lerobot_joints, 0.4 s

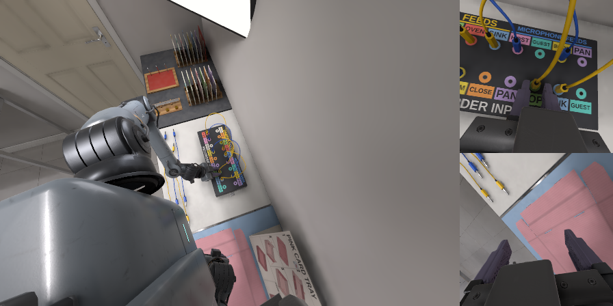R joints -48 14 -32 132 -20 -90 -1, 39 -55 228, -22 17 -96, 78 -57 -28, 94. L joints 1 58 -91 98 46 -26 57, 224 304 81, 63 -8 -77, -13 -99 0, 24. Torso joints 705. Head 64 68. Camera 185 51 993, 16 34 -93, 90 -44 0
{"right_j1.pos": -48.1, "right_j2.pos": 14.0, "right_j3.pos": -32.3, "right_j4.pos": 132.0, "right_j5.pos": -20.3, "right_j6.pos": -89.9, "right_j7.pos": -1.1, "right_grip.pos": 100, "left_j1.pos": 0.6, "left_j2.pos": 57.8, "left_j3.pos": -91.5, "left_j4.pos": 98.0, "left_j5.pos": 45.7, "left_j6.pos": -26.2, "left_j7.pos": 57.2, "left_grip.pos": 25, "t1.pos": 705.2, "pan.pos": 64.0, "tilt.pos": 68.0}

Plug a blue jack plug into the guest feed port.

{"right_j1.pos": -48.0, "right_j2.pos": 13.9, "right_j3.pos": -32.4, "right_j4.pos": 131.9, "right_j5.pos": -20.3, "right_j6.pos": -89.9, "right_j7.pos": -1.0, "right_grip.pos": 100, "left_j1.pos": -3.2, "left_j2.pos": 70.7, "left_j3.pos": -94.4, "left_j4.pos": 114.3, "left_j5.pos": 47.7, "left_j6.pos": -28.4, "left_j7.pos": 46.9, "left_grip.pos": 25, "t1.pos": 705.3, "pan.pos": 63.9, "tilt.pos": 68.0}
